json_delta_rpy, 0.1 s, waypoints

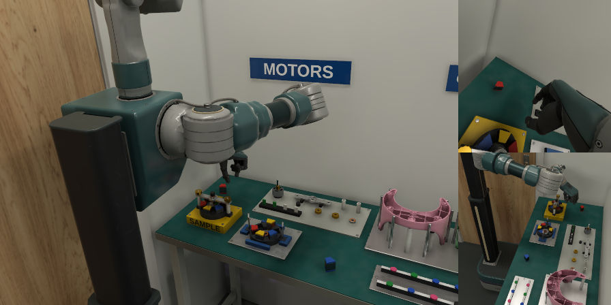R 489 19 124, 3 0 -100, 98 -21 3, 17, tips 15 24 124, 15 70 125, 6 43 74, -10 40 66, -21 39 60. Base. Camera -541 -541 737, 80 44 -41, 46 -89 -7

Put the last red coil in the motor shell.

{"arm": {"position": {"x": 33.8, "y": 33.8, "z": -17.3}, "rotation": {"roll": 0.1, "pitch": -0.4, "yaw": 12.9}, "grip": 0.19, "thumb": {"thumb_x": 0.1, "thumb_y": 0.6, "thumb_z": 0.1}, "index": {"index_x": 0.7, "index_y": -0.6, "index_z": -0.1}, "middle": {"middle_x": -0.4, "middle_y": 0.9, "middle_z": -0.6}, "ring": {"ring_x": 0.0, "ring_y": 0.1, "ring_z": 0.0}, "little": {"little_x": 0.7, "little_y": 0.0, "little_z": -0.5}}, "base": {"forward": -0.2, "left": -0.1, "turn_left": 0.0}}
